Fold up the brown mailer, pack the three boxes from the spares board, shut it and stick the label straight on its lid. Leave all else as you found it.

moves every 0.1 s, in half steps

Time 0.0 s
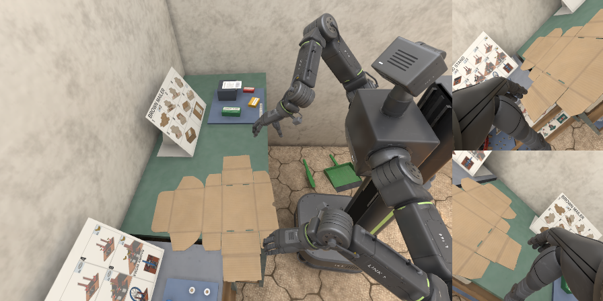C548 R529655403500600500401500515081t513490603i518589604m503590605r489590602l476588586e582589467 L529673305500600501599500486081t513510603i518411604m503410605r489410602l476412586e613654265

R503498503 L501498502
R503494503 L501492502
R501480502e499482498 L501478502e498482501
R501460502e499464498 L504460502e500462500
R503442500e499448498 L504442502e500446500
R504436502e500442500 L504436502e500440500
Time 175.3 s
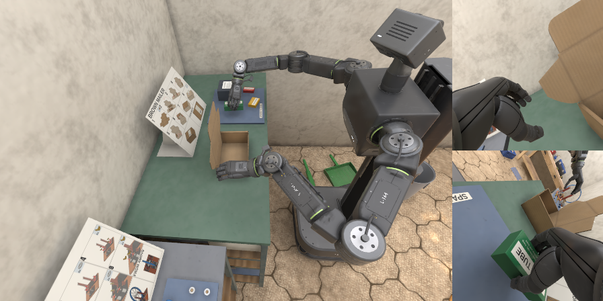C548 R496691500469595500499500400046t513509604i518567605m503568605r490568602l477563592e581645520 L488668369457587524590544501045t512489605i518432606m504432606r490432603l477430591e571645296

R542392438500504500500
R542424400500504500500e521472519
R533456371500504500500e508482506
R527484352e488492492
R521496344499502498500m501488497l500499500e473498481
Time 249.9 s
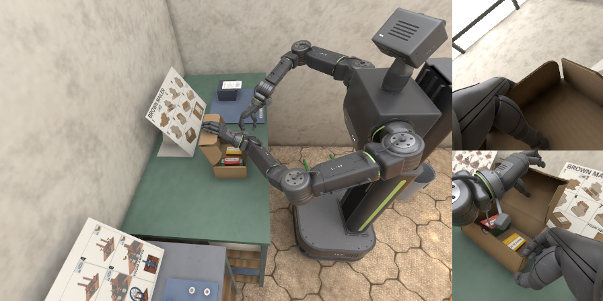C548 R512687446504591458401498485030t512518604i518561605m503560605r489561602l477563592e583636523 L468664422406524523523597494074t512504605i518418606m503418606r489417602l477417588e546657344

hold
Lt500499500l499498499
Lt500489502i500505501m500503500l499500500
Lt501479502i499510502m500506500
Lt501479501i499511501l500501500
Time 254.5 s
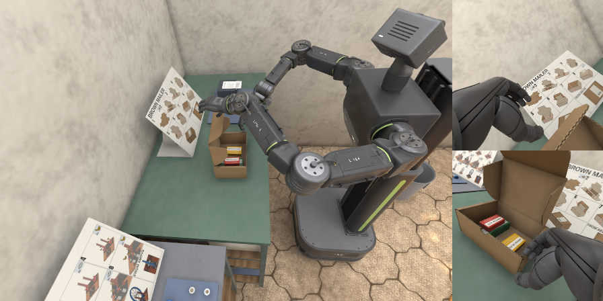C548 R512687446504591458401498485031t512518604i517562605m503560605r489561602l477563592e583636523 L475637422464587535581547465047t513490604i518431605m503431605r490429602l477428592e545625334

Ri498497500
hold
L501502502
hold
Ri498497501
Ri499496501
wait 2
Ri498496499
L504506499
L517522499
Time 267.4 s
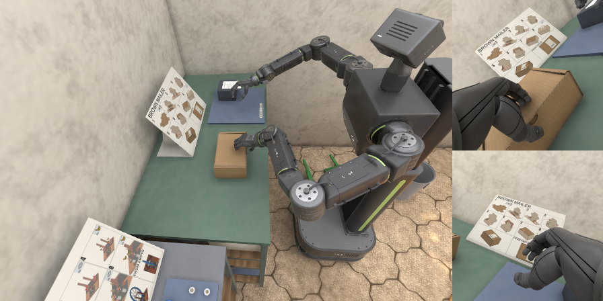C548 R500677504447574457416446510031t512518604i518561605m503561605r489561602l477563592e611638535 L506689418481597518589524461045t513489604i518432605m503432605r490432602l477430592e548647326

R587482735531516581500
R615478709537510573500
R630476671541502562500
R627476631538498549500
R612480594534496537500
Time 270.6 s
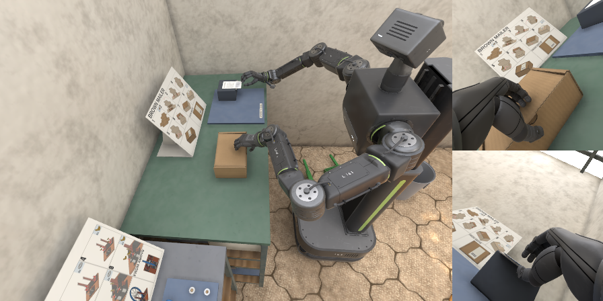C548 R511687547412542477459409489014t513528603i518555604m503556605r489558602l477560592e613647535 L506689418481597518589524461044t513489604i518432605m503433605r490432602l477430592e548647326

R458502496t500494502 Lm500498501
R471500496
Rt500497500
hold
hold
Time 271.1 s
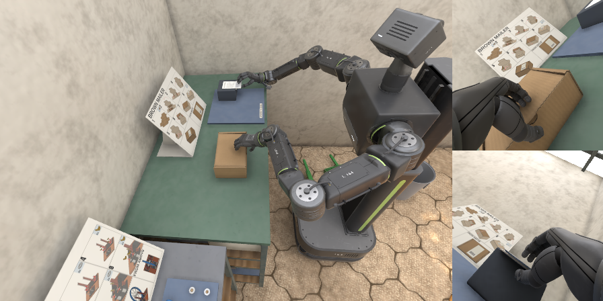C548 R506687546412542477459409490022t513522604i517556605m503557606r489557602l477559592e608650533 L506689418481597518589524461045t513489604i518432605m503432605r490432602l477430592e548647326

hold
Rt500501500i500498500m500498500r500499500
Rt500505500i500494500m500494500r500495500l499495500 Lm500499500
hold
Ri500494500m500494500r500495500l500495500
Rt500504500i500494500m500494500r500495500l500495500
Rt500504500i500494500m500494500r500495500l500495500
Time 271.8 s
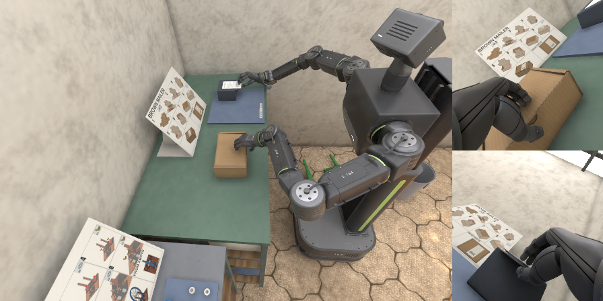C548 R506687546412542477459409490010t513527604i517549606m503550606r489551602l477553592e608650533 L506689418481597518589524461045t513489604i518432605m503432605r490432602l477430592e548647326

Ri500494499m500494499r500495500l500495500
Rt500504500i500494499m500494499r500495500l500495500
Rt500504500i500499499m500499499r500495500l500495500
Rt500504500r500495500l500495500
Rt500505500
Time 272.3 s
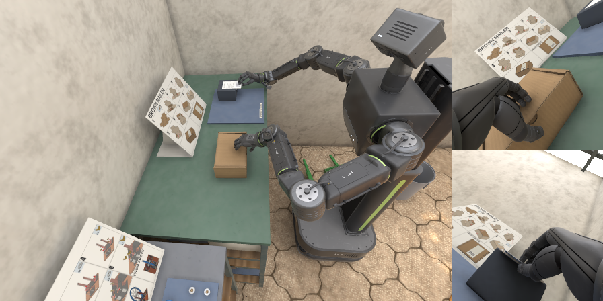C548 R506687546412542477459409490001t513532605i518546605m503546606r489544602l476545592e608650533 L506689418481597518589524461045t513489604i518432605m503432605r490432602l477430592e548647326

Rt501510496i500492497m501495498r500498499l500495500
Rt503525487i499483493m501490496r501495498
R506498498t506536475i498477488m501486493r501493496
R513498497i498477488m501486493
R519500497i499477487r501493497e507490505
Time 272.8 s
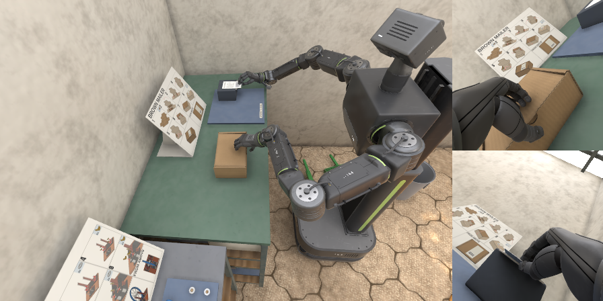C548 R506687546412541478460409489000t513536603i517544605m503545605r489543602l476540592e608650533 L506689418481597518589524461045t513489604i518432605m503432605r490432602l477430592e548647326

R526502497m501486492
R536500496
R549496496r502492496 Lm500499501
R563490494
R575480492498500501500
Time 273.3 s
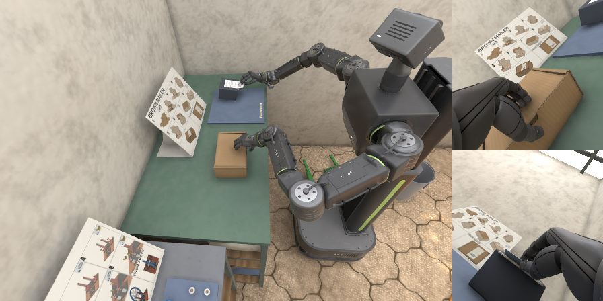C548 R511686546412541478460409489000t513536603i517544605m503544606r489542602l476540592e612647535 L506689418481597518589524461044t513489604i518432605m504433605r490432602l477430592e548647326

R584464492498500507500
R587448492497500513500t504532478i498475485m501488493r501497499
R582424489496498514500t503528481i498473484
R572400484
R555408485498498507500
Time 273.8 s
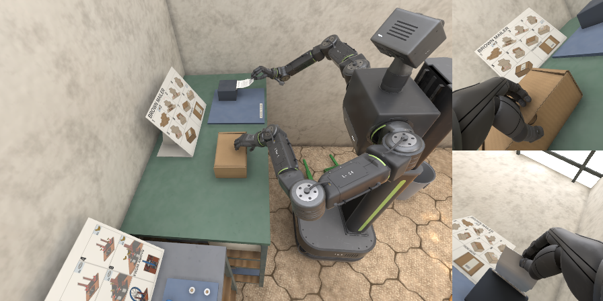C548 R526676544409536478465407491000t515539602i518545606m506543605r490536600l476540592e628639537 L506689419481597518589524461045t513489604i518432605m504432605r490432602l477430592e548647326

R534434487
Lm499500500
R505486496500498503500
Rt501528482m499487492
hold
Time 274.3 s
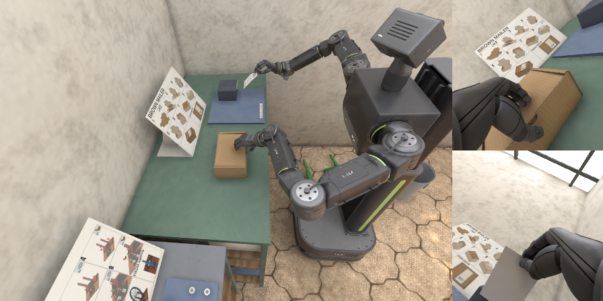C548 R530668543409534477467406491000t515539602i518545606m505543605r490536600l476540592e634635537 L506689419481597518589524461045t513489604i518432605m503432605r490432602l477430592e548647326

R502496496t501527482i498476486m499488493
R498482470t500521489i498480490m501491495r500501501
R490462432t499515493i499483492m501493496
R481452393t498511495i499485493m500493496r500502501
R473456368t498508496i499487494m499494496
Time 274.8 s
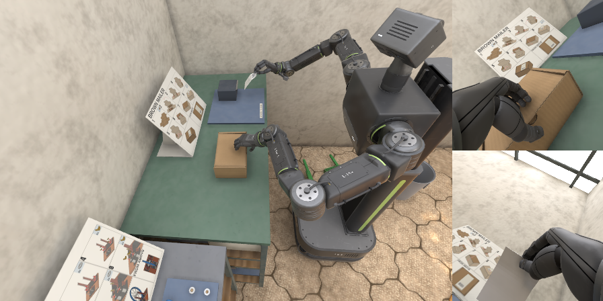C548 R528665536409534477467406491000t514538602i516545606m504543605r490537601l476540592e637634537 L506689419481597518589524461045t513489604i518432605m503432605r490432602l477430592e548647326

R467470358t498506497i501488495m500495497 L500484497
R462484352500498500500t498505498m500496498r499501501 L500462497499500498500t500499500i500501500m500501500r500501500
R461494350 L491448489493510498500t500496500i500502500r500502500l500502500
R462498349t497505498m501497498 L478446477483520496500t500492499i500504499m501502499r500504500l500504500
R462500349t497506498i499490496 L465456464476532494500t500497500i500503500m500504500r500503500l500502500e500436487
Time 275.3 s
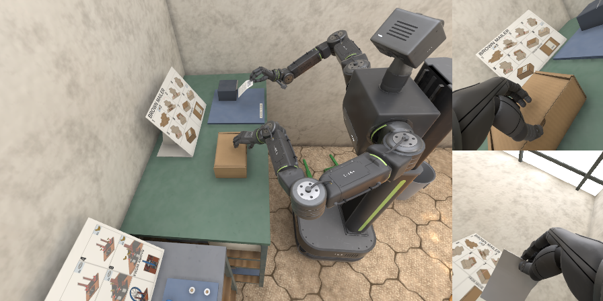C548 R521661509409534477468406491000t513535603i518543605m503543605r489539602l476540592e632635537 L505683417483597515588522457040t513486604i518434605m503433605r490434602l477432592e548643326

R462502349i499491496r500499500 L458466457474538493500t500498500m500502500r500504500l500504500
R461502347500496500500i499492497 L454472455472542492500t500501500i500500501m500500501r500500501l500499500
R462502349t499507498i500493497 L453476453471542493500t500498500i500504500m500504500r500503500l500503500
R462502349e391538479 L453478453471542493500i500501500m500501500r500503500l500504500
R462502349m500497499r500499500 L453480453471542493500t500500501i500501500r500502500l500502500
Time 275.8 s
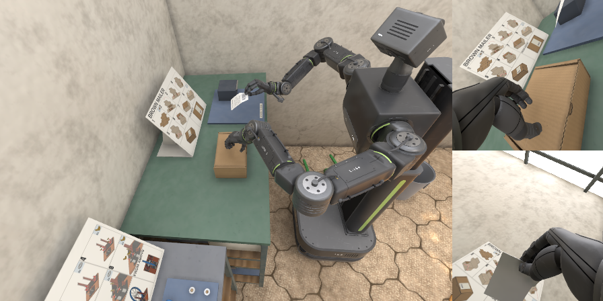C548 R512662481409533475468406491000t512534604i518542605m504543605r489538602l476540592e616642536 L496678409490599500574508433033t513483604i518438605m503437605r490438602l477436592e548633324

R461500350 L454480455470544492500t500496500i500505500m500505500r500504500l500502500
R461500350502498499500 L454480455470544492500t500499500i500502500m500501500r500504500l500504500
R461502350t500508497i499495498 L456480453470544492500t500493498i500504499m500503499r500505500l500505500
R462502352e376538426 L457480455471542493500t500497500i500503500m500503500l500501500
R464502351e376534414 L468484464476534494500t500498500i500502500m500501500l500502500
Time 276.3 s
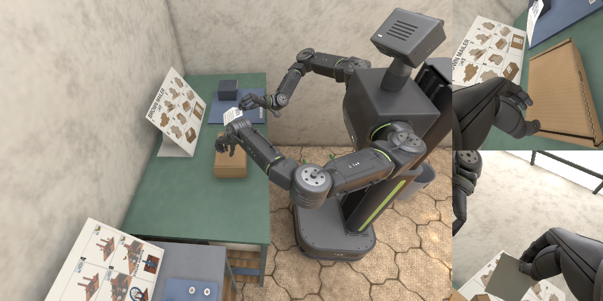C548 R504663453409534475467406491000t512534604i517542605m504543605r489538602l476540592e592650527 L487675400493598483552489415025t513478604i518441605m503440605r490443602l477441592e546629328

R462500349e381528407 L481490477485522497500t500496500i500503500m500502500
R461500350500498500500 Lt500499500i500502500m500503500
R462500352 Lt500498500m500501500
R472500383 Lt500502500i500499500
R484500425t501507497i500494497r500499500 L502498499t500499500i500501500m500501500
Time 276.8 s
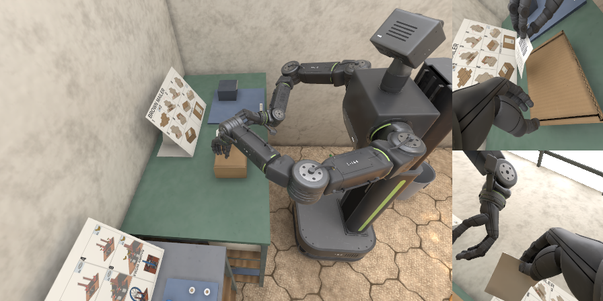C548 R496663426410534474467406491000t512534604i517542605m504543605r489538602l476540592e572656508 L484674397492597477544483412021t513477604i518444605m503442605r490444602l477442592e546628330

Lt500495499i500503499m500502499
Lt501490498i500506499m500503499
Lt500501500i500499500m501500500
Li500498501m500500501
hold
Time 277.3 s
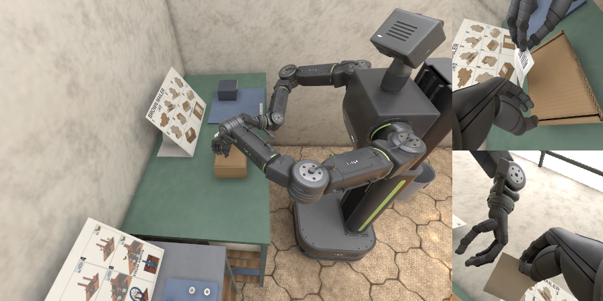C548 R495663422410534474467406491000t512534603i518542604m504543605r489537602l476540592e569657505 L484674397492597477544483412017t513474604i518445605m504444605r490444602l477442592e546628330

hold
Rt502508498i499495498 Lt500501501
R503498503 L504498499
hold
hold
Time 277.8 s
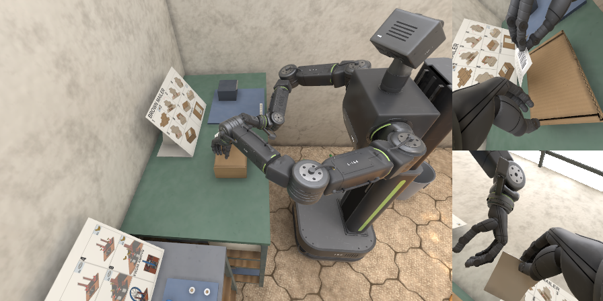C548 R495663422410534474467406491000t513534604i517543605m504543605r489537602l476540592e569657505 L485674397492597477544483412020t513477605i518445606m503444605r490444602l477442592e546628330

hold
R508520501
R514540498500502500500
R517554499
R519556497e505526491
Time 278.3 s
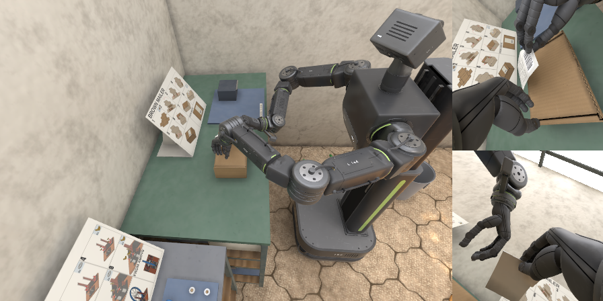C548 R496668422409534474467406491000t513534604i517543605m504543605r489537602l476540592e570659505 L485674397492597477544483412020t513477605i518445606m503444605r490444602l477442592e546628330

R523554499
R527552498
R528552500
R526550499
R523548499
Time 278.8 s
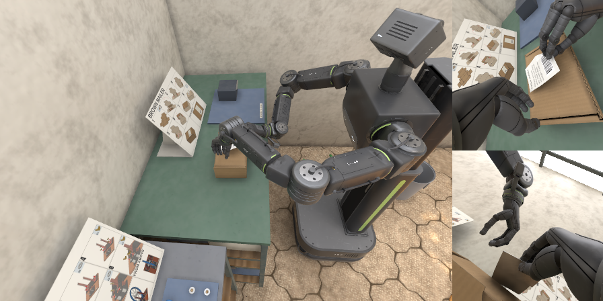C548 R500678422409534475467406491000t513534604i517543605m504543605r489537602l476540592e572664504 L485674397492597477544483412020t513477605i518445606m503444605r490444602l477442592e546628330

R520544499
R514532498
hold
R504508499
R503502500
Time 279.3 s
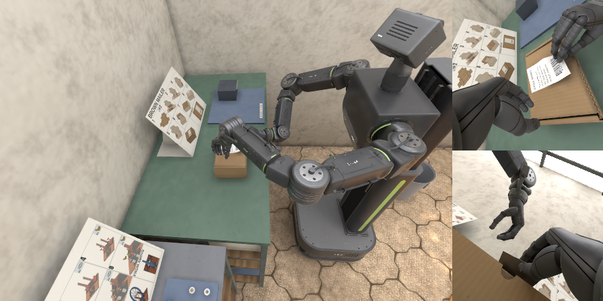C548 R502684421409534475467406491000t513534604i517543605m504543605r489537602l476540592e573668503 L485674397492597477544483412020t513477605i518445606m503444605r490444602l477442592e546628330

hold
hold
R505496496500504500500
R505496493500508500500
R505496488500512500500e500524482
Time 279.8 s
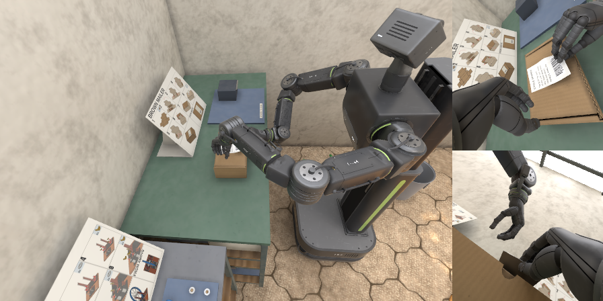C548 R503684421409534476467406491000t513534604i517543605m504543605r489537602l476540592e573668502 L485674397492597477544483412020t513477605i518445606m503444605r490444602l477442592e546628330

R507498486500512500500e502530477
R507500489500510500500e503526482
Re503516487
hold
hold
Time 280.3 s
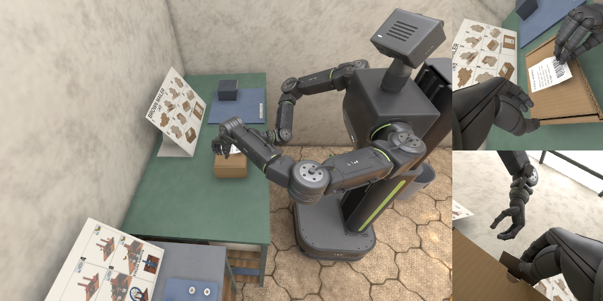C548 R503684420408534481466406493000t513534604i517543605m504543605r489537602l476540592e574672500 L485674397492597477544483412020t513477605i518445606m503444605r490444602l477442592e546628330

hold
L500510537
Rt503508497 L499524574
L498538601e475514586
L499546605
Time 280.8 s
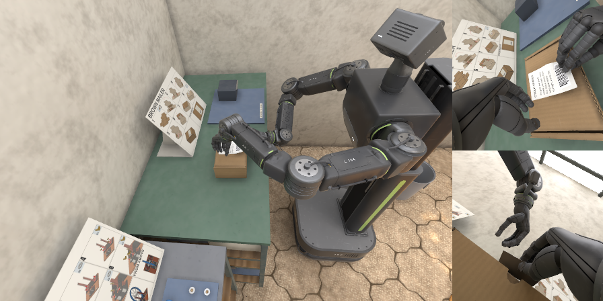C548 R503684420408534481466406493000t513534604i517543605m504543605r489537602l476540592e574672500 L484676404492597477544483412020t513477605i518445606m503444605r490444602l477442592e544629336

L501546582
R502498499 L504544554
L503542531
Rt501506498i500495499 L504540517
R502494499t500502500i500498500m500499500 L503530510
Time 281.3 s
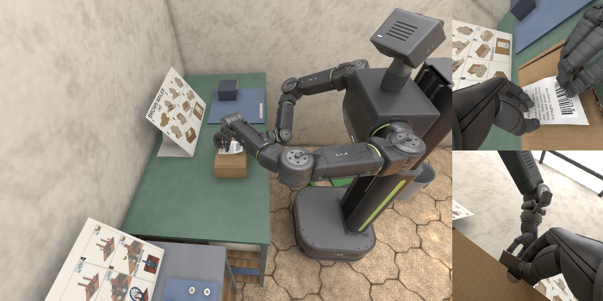C548 R503684420408534481466406493000t514534604i517543605m504543605r489537602l476540592e574672500 L484685416492597477544482412020t513477605i518445606m503444605r490444602l477442592e542633346

R502488499t500499500i500501500m500501500r500501500l500501500e506506501
R502484499t500499500m500502500r500502500l500502500e508510504
R502484499t500498499i500502499m500503500r500503500l500503500e510512502 Li501497501
Rt500498499i500503499m500504500r500503500l500503500e507508502 Li501496501
Rt500494500i500507500m500508500r499508500l500505500 L503508497i501494502
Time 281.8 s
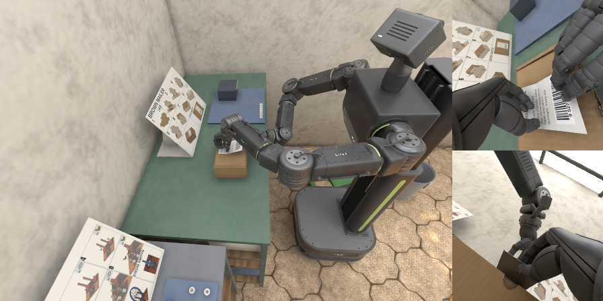C548 R503682420408534481466406493002t513530604i517545605m504545605r489539602l477543592e575674500 L484686417492597478544483412018t513477605i517448604m503444605r490444602l477442592e542634347

Rt500491500i500509500m500509500r499514501l500514500
Rt500491500i500508501r500512501 Li501492502
Rt499493500r501509500l500509500
Rt499496500r501505500l500504500 Li501491502
Rl500501500 Li501490502
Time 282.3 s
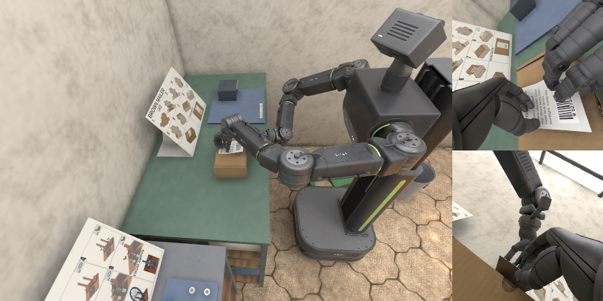C548 R503681419408534481467406493022t513520604i517554605m504554605r489554602l477556592e575674500 L484686417492597478544483412018t513477605i517448604m503444605r490444602l477442592e542634347

hold
Rt499500500 Li501489502
Rt499501500 Li501489502
Rt499502500 Li501488503
Rt499503500
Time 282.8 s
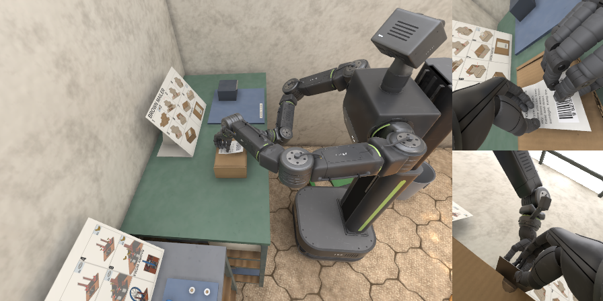C548 R503681419408534481467406493022t513520604i517554605m504554605r490555602l477557592e575674500 L484686417492597478544483412019t513477605i517447605m503444605r490444602l477442592e542634347

Li501487503
Rt499503500
R508498501e507508502 Li501486502
R516498500t500502500e513514503
R521498500e519520505 Li502485502
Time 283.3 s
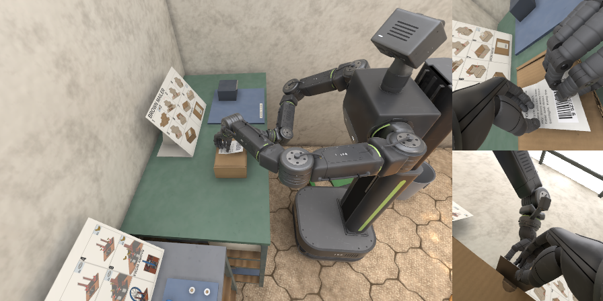C548 R504681419408534481466406493020t512521605i517554605m504554605r490555602l477557592e576675500 L484686417492597478544483412019t513477605i518447605m503444605r490444602l477442592e542634347

R527496501e519520505 Li502484502
R531496500
R530496498 Li501485502
R530498498t501502499 L499512496497500500500
R523500499t501501500e517514504 Li500486502
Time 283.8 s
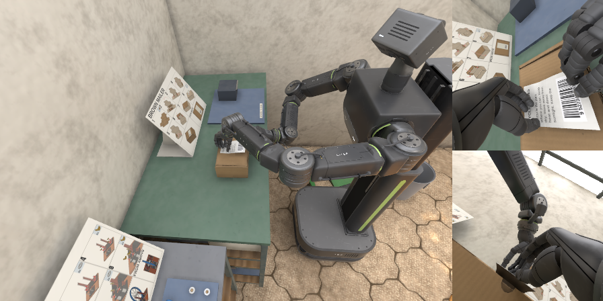C548 R510681419408534481467406493018t512523604i517554605m504554605r490555602l477557592e579677501 L485686417492597478544484411021t513477605i519444605m503444605r490444602l477442592e542634347

R516500500
Li499487502
hold
hold
Li499487501
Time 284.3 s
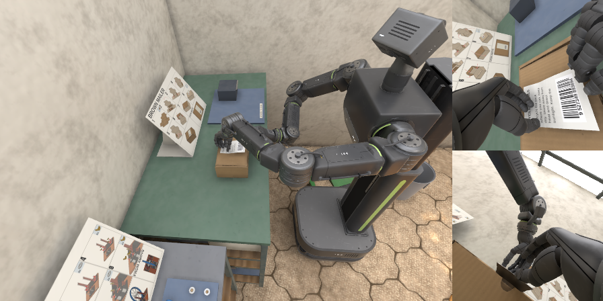C548 R511681419408534481467406493018t513524605i517554605m504554605r490555602l477557592e581679501 L485686417492597478543483411020t513477605i518444606m503444605r490444602l477442592e542634347

hold
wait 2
R499502498 Li500487502
R496502498
hold
hold
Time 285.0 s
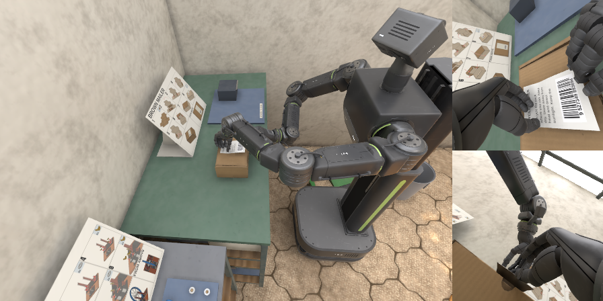C548 R511681419408534481467406493018t513524605i517554605m504554605r490555602l477557592e580679501 L485686417492597478543483411020t513477605i518444605m503444605r490444602l477442592e542634347

hold
R504502499
R525514502502500496500
R545532504503498495500e540530511
R548556504502498493500
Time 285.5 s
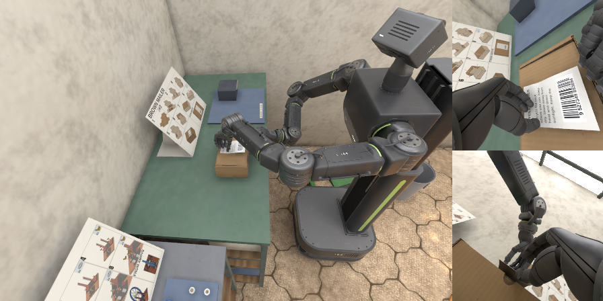C548 R513682419408535481466406493018t513524605i517554605m504554605r490555602l477557592e582680502 L485686417492597478543483411020t513477605i518444605m503444605r490444602l477442592e542634347

R534576503
R514582501
R498578501
R490562501 Li500488502
R484544500 L499512496
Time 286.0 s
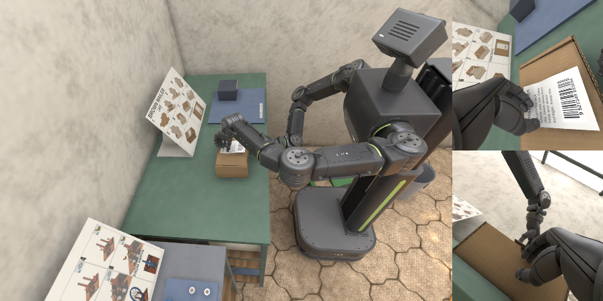C548 R517697420409537481464407492018t513524605i517554605m504554605r490555602l477557592e588686500 L485686417492597478543483411020t513477605i518444605m503444605r490444602l477442592e542634347

R486524502 L510510497499500498500
L523510499499502496500
L538510499501502494500
L550512500501502494500i501489502
L560512500501502494500i501491502e504498471
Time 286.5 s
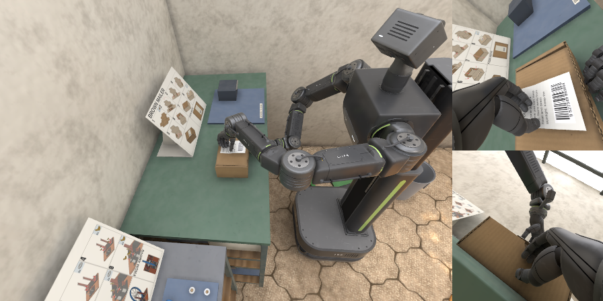C548 R515699420409537481464407492018t513524605i517554605m504554605r490554602l477557592e588687500 L488685417493597479543484411023t513477605i516439606m503444605r490444602l477442592e542634344

L563514497i502494501e507492468
L566516495i503497501e506496469
L567518493e507494471
L569518492i505504500e507500471
Rr499502500 L566518492i505505500e507502474
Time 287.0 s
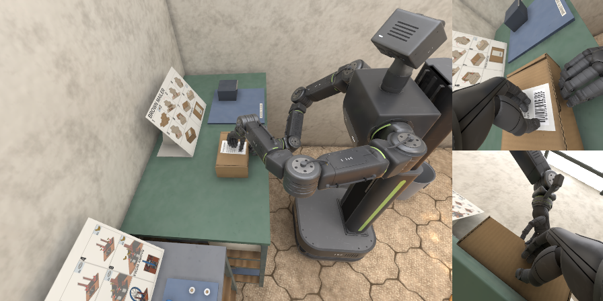C548 R515699420409537481464407492018t513524605i517554605m504554605r490554602l477557592e588687500 L500685416493598480542485411026t513477605i515434607m503444605r490444602l477442592e543632337

L552516493i505507500e504504483
Li504507500e502500493
Rr500503501 Li504508499
Li504509499
Li502509498
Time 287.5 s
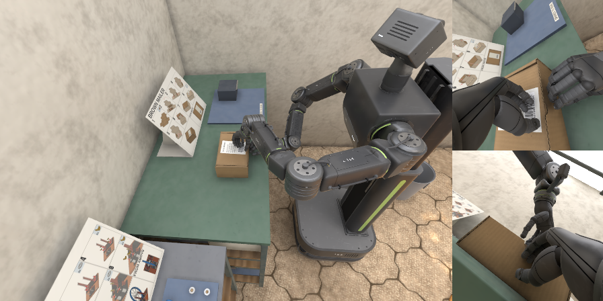C548 R515699420409537481464407492018t513524605i517554605m504554605r490555602l477557592e588687500 L505686416494598480542485411023t513477605i520439607m503444605r490444602l477442592e544631335

Li501510498
L503508495495498497500i500508497
Rr499503502 L497490500498490491500i500505498
L488470505500478487500i500502499
L475466513504468483500i499497501
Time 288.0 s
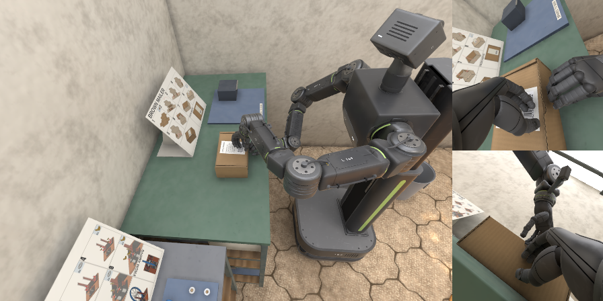C548 R515699420409537481463407492018t513524605i517554605m504554605r489556603l477557592e588687500 L504685416500598479546482413017t513477605i520450603m503444605r490444602l477442592e544631336

L463472521506460482500i499495502
Rr500501500 L452486527507456481500i498495502
R502500499r501500499 L446494529507454484500
Rr501499499 L443496529507452484500i499499500
Rr501498499 L442496530508452485500
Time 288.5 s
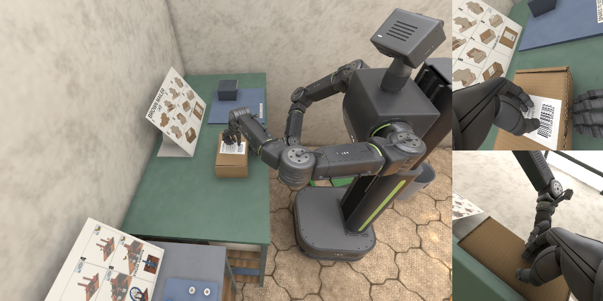C548 R515699420409537481463407492018t513524605i517554605m504554605r490556602l477557592e588687500 L495682422517597486567478429020t513477605i518445605m503444605r490444602l477442592e542631345

L443496529508452485500
Rr500499500 L445500528508454485500
L451514523507464489500
L460528515505476493500
L475528508
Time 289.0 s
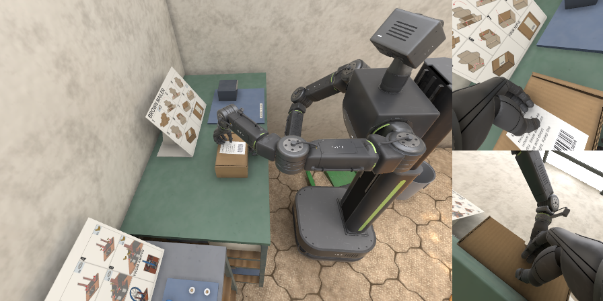C548 R515700420409537481463407492018t513524605i517554605m504554605r490555602l477557592e588687499 L486684427528596495580474446020t513477605i518445605m503444605r490444602l477442592e541633358

L491518502
L519508497
L546506493e498492460
L568506490500500500500e501488445
L580506490m500498501e502484441
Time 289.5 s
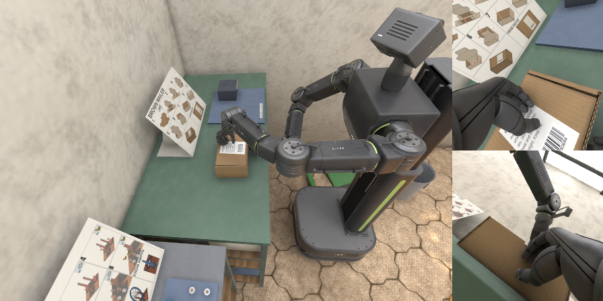C548 R515699420409537481464407492018t513524605i517554605m504554605r490555602l477557592e588687499 L491686426527596496581475448019t513477605i518445605m503446605r490445602l477442592e541633355

L585506489r500499500
L588506489m500497501
L586506488
L581502487
L550488485
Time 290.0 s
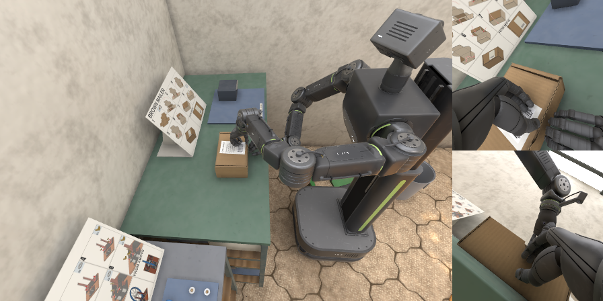C548 R515699420409537481464407492018t513524605i517554605m504554605r490555602l477557592e588687500 L506686424527596496581475448020t513477605i518445605m503445605r490444602l477442592e542631345

L510472481
L457470473m500498501
L416476466m500501500
L390488459
L384498458e495512538
